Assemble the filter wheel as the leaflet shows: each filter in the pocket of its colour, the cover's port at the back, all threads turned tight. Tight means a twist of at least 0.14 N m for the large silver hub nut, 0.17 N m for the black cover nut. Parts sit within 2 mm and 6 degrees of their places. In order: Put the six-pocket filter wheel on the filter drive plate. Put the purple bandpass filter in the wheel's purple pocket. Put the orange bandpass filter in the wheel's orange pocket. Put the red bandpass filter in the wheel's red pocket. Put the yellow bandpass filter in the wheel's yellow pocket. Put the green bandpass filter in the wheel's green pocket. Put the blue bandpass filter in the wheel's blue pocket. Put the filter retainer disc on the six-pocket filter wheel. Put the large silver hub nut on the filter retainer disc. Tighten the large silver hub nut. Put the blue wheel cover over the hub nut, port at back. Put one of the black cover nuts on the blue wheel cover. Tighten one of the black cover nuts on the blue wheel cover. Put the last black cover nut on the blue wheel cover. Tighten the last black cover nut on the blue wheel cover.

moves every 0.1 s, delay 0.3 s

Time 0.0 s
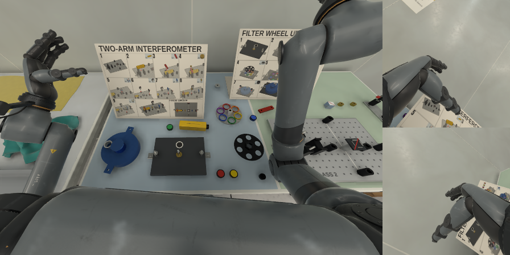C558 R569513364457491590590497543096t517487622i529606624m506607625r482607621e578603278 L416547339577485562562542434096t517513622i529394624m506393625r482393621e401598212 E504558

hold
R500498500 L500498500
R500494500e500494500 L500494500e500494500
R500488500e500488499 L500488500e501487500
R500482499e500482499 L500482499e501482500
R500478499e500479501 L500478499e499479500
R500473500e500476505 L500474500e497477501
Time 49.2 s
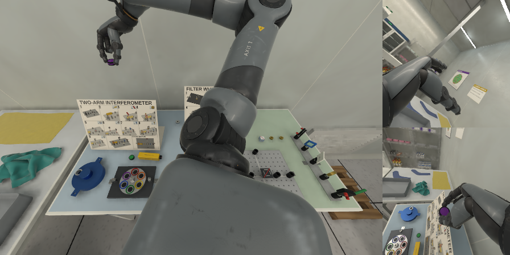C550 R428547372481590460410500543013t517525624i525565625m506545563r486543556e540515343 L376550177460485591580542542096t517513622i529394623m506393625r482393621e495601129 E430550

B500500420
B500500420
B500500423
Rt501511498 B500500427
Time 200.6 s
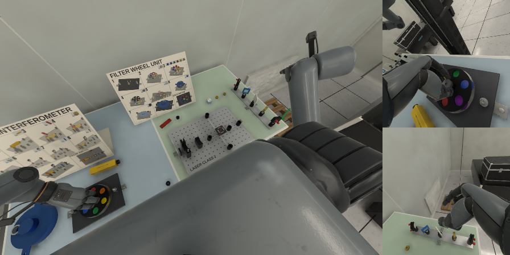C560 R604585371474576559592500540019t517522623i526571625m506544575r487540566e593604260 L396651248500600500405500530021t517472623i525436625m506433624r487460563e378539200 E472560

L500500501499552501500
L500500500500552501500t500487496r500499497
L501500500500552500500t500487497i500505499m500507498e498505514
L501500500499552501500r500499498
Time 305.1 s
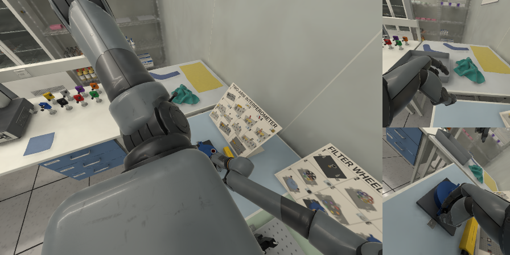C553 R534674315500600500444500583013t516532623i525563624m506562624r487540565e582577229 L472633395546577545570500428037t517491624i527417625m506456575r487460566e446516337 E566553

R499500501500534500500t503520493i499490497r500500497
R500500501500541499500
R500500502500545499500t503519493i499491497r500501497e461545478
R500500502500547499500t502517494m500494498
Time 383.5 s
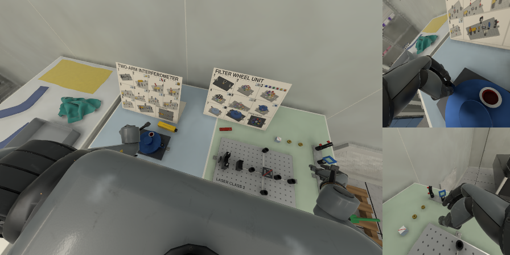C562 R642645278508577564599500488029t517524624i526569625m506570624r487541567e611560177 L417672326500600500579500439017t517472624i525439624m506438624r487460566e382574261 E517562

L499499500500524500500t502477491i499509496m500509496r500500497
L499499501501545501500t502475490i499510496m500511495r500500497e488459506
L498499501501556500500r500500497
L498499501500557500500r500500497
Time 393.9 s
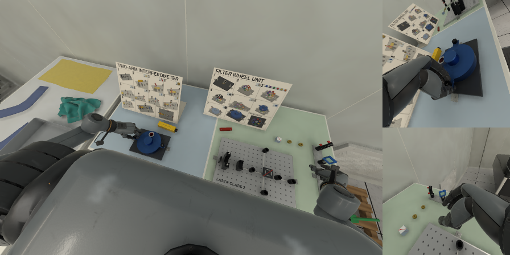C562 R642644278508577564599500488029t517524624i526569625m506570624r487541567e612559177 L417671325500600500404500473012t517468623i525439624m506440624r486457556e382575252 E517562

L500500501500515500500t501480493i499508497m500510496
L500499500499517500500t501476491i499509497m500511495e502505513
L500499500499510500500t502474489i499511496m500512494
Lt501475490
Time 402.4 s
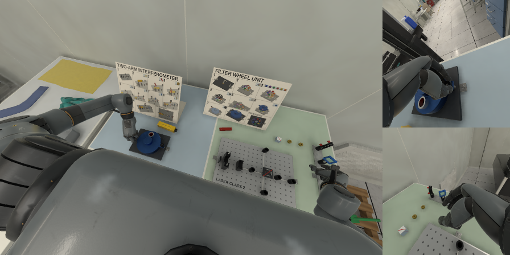C562 R642644278508577564599500488029t517524624i526569625m506570624r487541567e611559177 L416671326501600500488500599011t517467623i525440624m506440624r486457556e390576285 E517562

hold
hold
L496499500501511500500
L496499501501520500500
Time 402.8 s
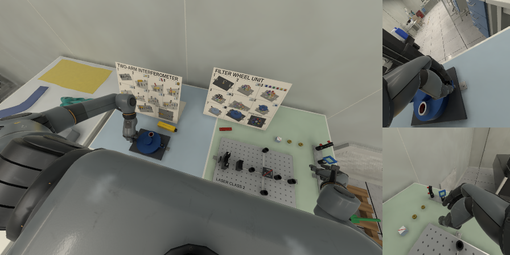C562 R642645278508577564599500488029t517524624i526569625m506570624r487541567e611559177 L416671326500600499507501600011t518467623i525440624m506440624r486457556e390576287 E517562

L496499501500515501500
hold
Lt500472488
hold
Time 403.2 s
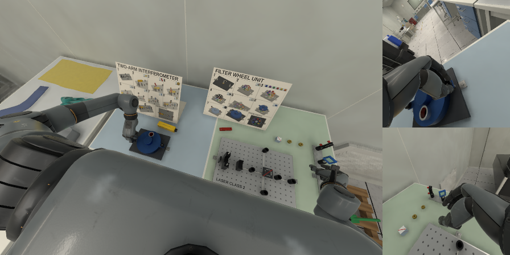C562 R642645278508577564599500488029t517524624i526569625m506570624r487541567e611559177 L416671326501600500524500597010t519467623i525440624m506441624r486457556e391575289 E517562

L495499501501502500500
L495499501501511501500
L495499501500519501500
L495499502500514501500
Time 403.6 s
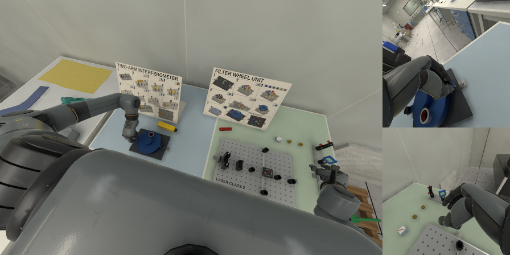C562 R642645278508577564599500488029t517524624i526569625m506570624r487541567e611559177 L416671326501600499526500597010t519467623i525440624m506441624r486457556e391575289 E517562

Lt498472488
L495499501501502500500
hold
hold
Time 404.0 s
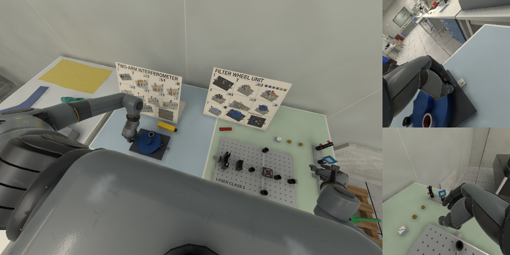C562 R642645278508577564599500488029t517524624i526569625m506570624r487541567e611559177 L416671326500600499543501590010t519467623i525440624m506441624r486457556e391574290 E517562

L496499502500511501500
L496499502501520501500
L496499502501515501500
hold
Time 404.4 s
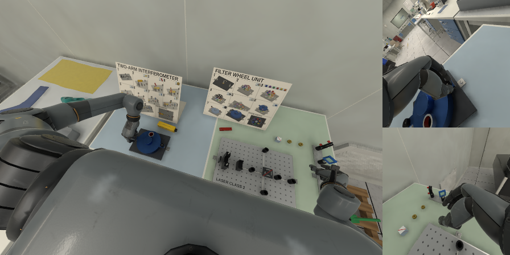C562 R642645278508577564599500488029t517524624i526569625m506570624r487541567e611559177 L416671326501600499545500589011t519467623i525440624m506441624r486457556e391574290 E517562

hold
L496499503501512500500e499499498
L497499503501521500500
L499500501500515500500t499472488i500509497m500516493
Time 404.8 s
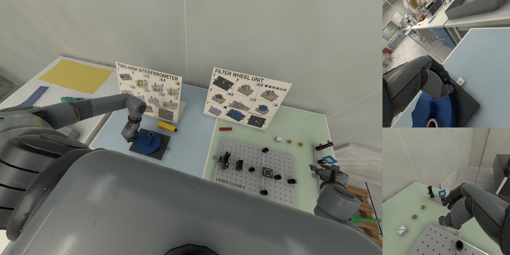C562 R642645278508577564599500488029t517524624i526569625m506570624r487541567e611559177 L416671326500600499560500580011t519467623i525440624m506441624r486457556e391573291 E517562

Li500504499m500517492
L500499499
hold
L500500499500502500500
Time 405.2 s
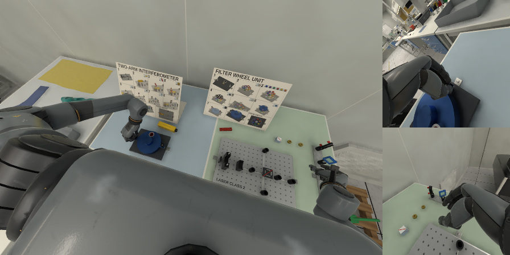C562 R642645278508577564599500488029t517524624i526569625m506570624r487541567e612559177 L416672327500600500574500567009t517467623i524445622m506438625r486457556e391572291 E517562

L501499498500511500500
L502499498501519500500
L502500498501515500500
hold
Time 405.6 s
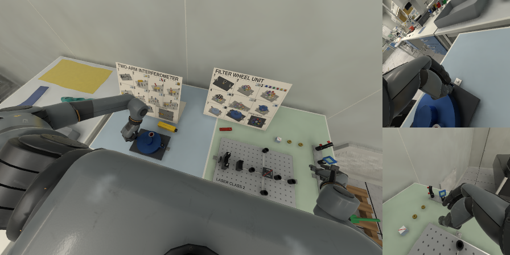C562 R642645278508577564599500488029t517524624i526569625m506570624r487541567e612559177 L416672327500600499576501565009t517467623i524444623m506438625r486457556e391572291 E517562

hold
hold
L501500497500511500500t495474488i500506497m500518491
L502500496500520500500
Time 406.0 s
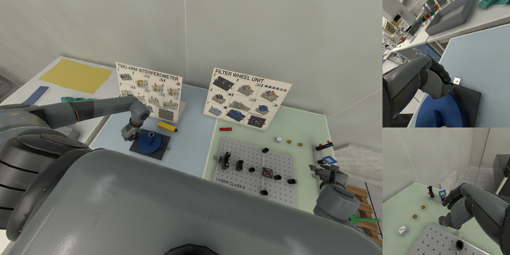C562 R642645278508577564599500488029t517524624i526569625m506570624r487541567e612559177 L416672327500600500586500552009t519466623i524443623m506438625r486457556e390571291 E517562

L503500496500516499500
Li500503499
Li500501500m500519490
hold
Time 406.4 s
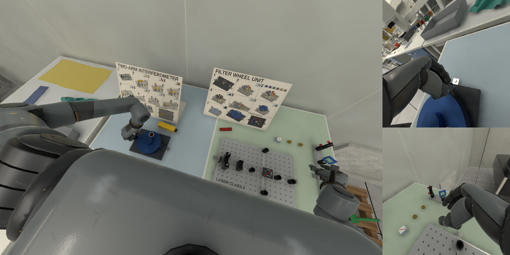C562 R642645278508577564599500488029t517524624i526569625m506570624r487541567e612559176 L416672327499600501593500536006t519465622i524446622m506438625r486457556e390569290 E517562

Lt497482493m500515493
L502499493499502500500t498494498m500506498
L502499493499503500500t500501500i500500499m500500501
Lt499501500i500499500m500499500
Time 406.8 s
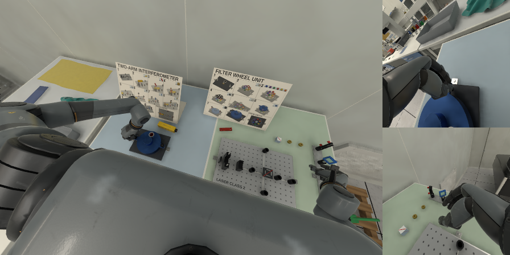C562 R642645278508577564599500488029t517524624i526569625m506570624r487541567e612559176 L416672327500600501594500534006t519464622i524446622m506438625r486457556e390569290 E517562

Lt499501500i500498500m500498500
L503500495500499499500t498501499i500498500m500497499
L503500495500493499500t497504500i500495501m500495500r500501502
L502500497500473499500t496505500i501492502m500496500r500501505
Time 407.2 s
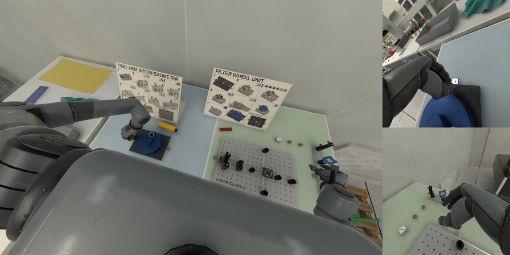C562 R642645278508577564599500488029t517524624i526569625m506570624r487541567e612559177 L416671326499600500595501532011t521468623i524444622m506436625r486457556e390568291 E517562

L501500498500453499500t496505501i501490502m500498500r500501505
L501501500500444499500t497504500i501490501r500501505
L500501501499443499500t499501500i500496500r500501505
L499500500500443499500i500501500r500501504
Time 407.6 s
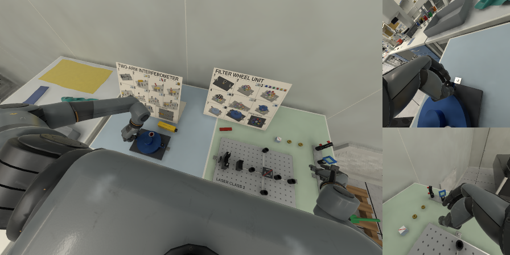C562 R642645278508577564599500488029t517524624i526569625m506570624r487541567e611559177 L416671326500600500576500565023t517473623i525435624m506432625r487458561e391572291 E517562

L499500499500443500500r500501503
L500500499500442499500
L500500500500446499500e492507476
L499499500500467500500
